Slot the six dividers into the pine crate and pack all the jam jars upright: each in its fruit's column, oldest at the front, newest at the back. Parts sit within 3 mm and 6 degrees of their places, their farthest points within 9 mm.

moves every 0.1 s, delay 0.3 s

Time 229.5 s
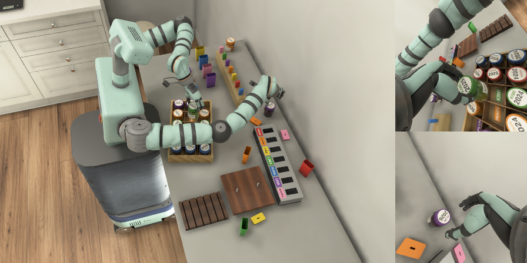C556 R588793498500600500577500564064t512502605i518578606m503577605e521759429 L494781473501600501426500567039t513490605i517437605m504439605e481744562

L498499500
hold
hold
hold
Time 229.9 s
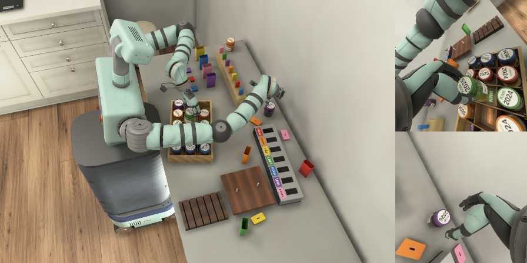C556 R588794499500600500577500564064t512502605i518578606m503577605e521759429 L493785472500600500428500569039t513490605i517437605m504439605e482748562

L500498501
L500499501
hold
L499498500
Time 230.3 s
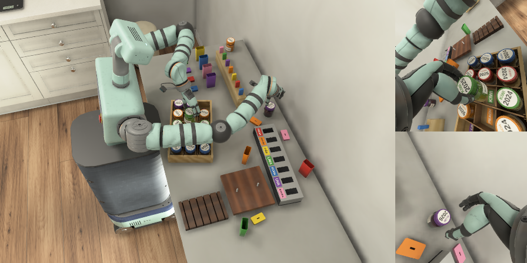C556 R588794499500600500577500564064t512502605i518578606m503577605e521759429 L493785472500600500428500569039t513490605i517437605m504439605e482748562

hold
hold
L500508500
L501519500
L501529500
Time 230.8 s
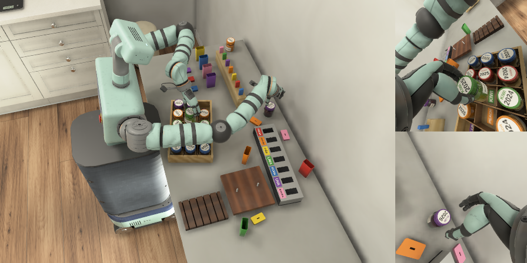C556 R588794499500600500577500564064t512502605i518578606m503577605e521759429 L493785472500600500428500569039t513490605i517437605m504439605e482748562

L500535500
L499532500
L498526500
L498518500
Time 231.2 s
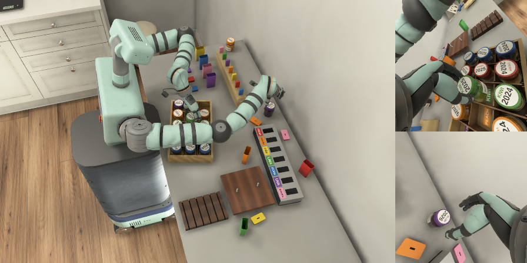C556 R588794499500600500577500564064t512502605i518578606m503577605e521759429 L494798472500600500428500569039t513490605i517437605m504439605e482759562

L498512500
hold
L499500500
hold
